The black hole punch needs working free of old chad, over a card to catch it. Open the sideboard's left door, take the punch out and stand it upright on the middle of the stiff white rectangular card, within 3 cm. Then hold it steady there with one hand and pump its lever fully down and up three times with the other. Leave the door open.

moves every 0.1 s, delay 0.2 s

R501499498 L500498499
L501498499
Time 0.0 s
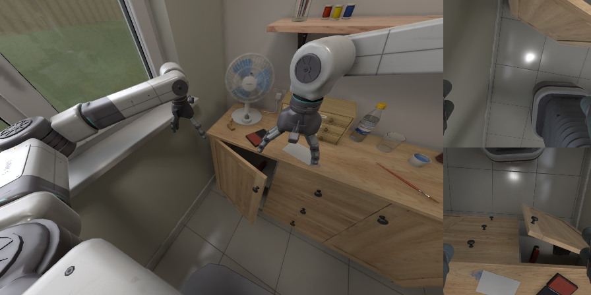C547 R543584320500600500410500543126t500425646i512574647m488574647e600504247 L459604375500600500590500457126t500575645i512426647m488426647e385557314

L506498501501503500500
L513499504503507499500
R500499499 L522500507505512499500e514508511
L531500510507517498500e517512513
L540500513509522497500e523516516
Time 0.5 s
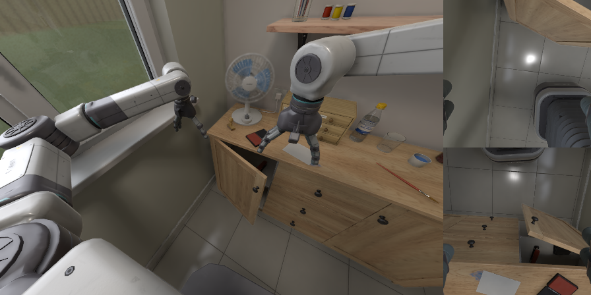C547 R544584320500600500410500543126t500425646i512574647m488574647e601504247 L464604377501600503586501449126t500575645i512426647m488426647e387558316

L548500514511526496500e527520517
L556501513512529495500e532525517
R501498498 L563502511514531495500e536530516
L568502509515533494500e540535513
L570502506516533493500e542540509
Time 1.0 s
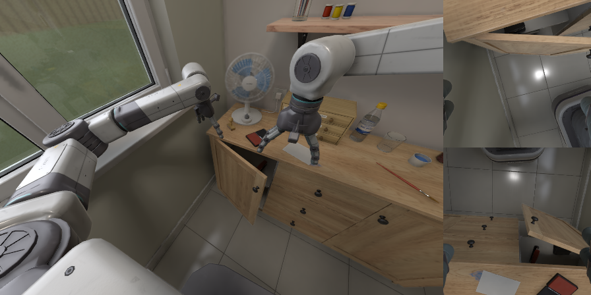C547 R543584320500600500410500543126t500425646i512574647m488574647e600504247 L493605384515597520550510414126t500575645i512426647m488426647e401569324

L569502504518533493500e544544504
L566503502519532493500e545548498
L562504501519530492500e546551491
L554506501519527493500e545551484
L544509501519522494500e542549478
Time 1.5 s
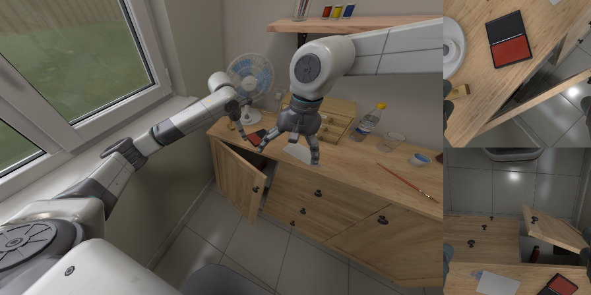C547 R543584320500600500410500543126t500425646i512574647m488574647e600504247 L527607387542585532500535406126t500575645i512426647m488426647e423592324

L536512501519519495500e540548472
L527517502518516497500e538545468
L518520502516512499500e535540465
L510524502514509500500e531534464
L504526501513507501500e527529465
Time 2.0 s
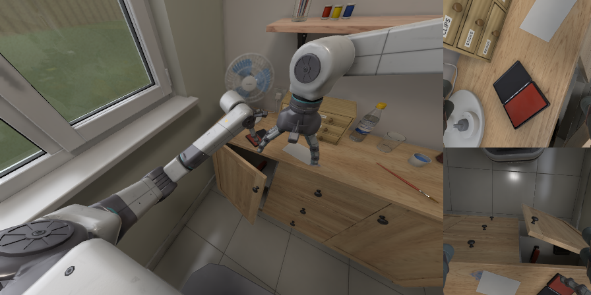C547 R543584320500600500410500543126t500425646i512574647m488574647e600504247 L542614388557572539479559423126t500575645i512426647m488426647e442615310

L499527501511505503500e524524466
L496527500509504504500e522519470
L495524499507503504500e518514475
L496521497505502503500e513510479
L497514497503501503500e510506486
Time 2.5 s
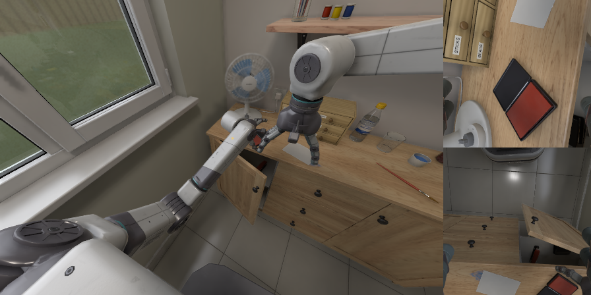C547 R543584320500600500410500543126t500425646i512574647m488574647e600504247 L541629389558567546468571437126t500575645i512426647m488426647e453627293

L498506498e506502493
L498502499
hold
hold
L500498499
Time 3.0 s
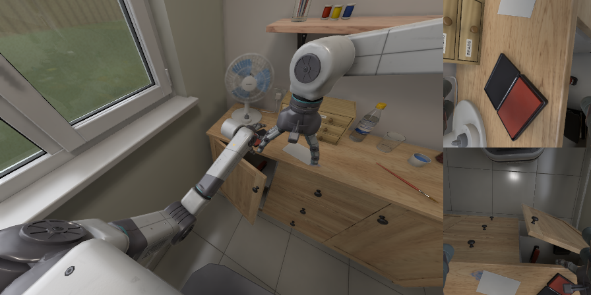C547 R543584320500600500410500543126t500425646i512574647m488574647e600504247 L540633389557567547467571439126t500575645i512426647m488426647e455629289

hold
hold
L500497498
L500496498
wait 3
R505499500501503502500 L500507499
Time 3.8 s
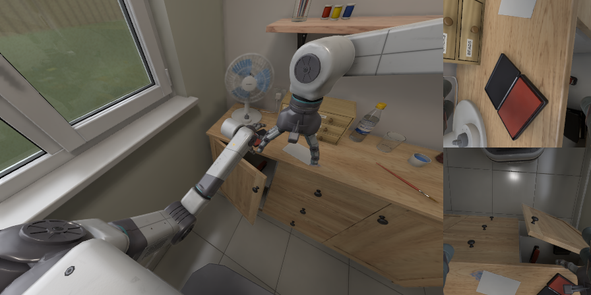C547 R543584320500600500410500543126t500425646i512574647m488574647e600504247 L540632389557567547467571439126t500575645i512426647m488426647e455629289

R513500502501506505500 L499518499501500500500
R526501505501511509500 L498532497
R536501507501515512500 L495539494
R542501509502518514500 L488531486501498500500
R544502509502520515500 L480516477501497501500
R543502510503520515500 L473504471502497501500
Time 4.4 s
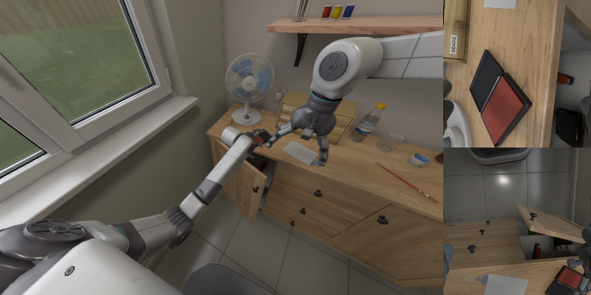C547 R556585323484599504421485560126t500425646i512574647m488574647e612510240 L538647386557567548467572439126t500575645i512426647m488426647e451632282

R539502510503520515500 L469502469501496501500
R537502511502520515500 L466499469501495501500t500503499
R538503512502520515500 L464498469501495502500t500501500
R537503514502519515500 L460499470502495502500
R535503514502520515500 L457499472502494502500
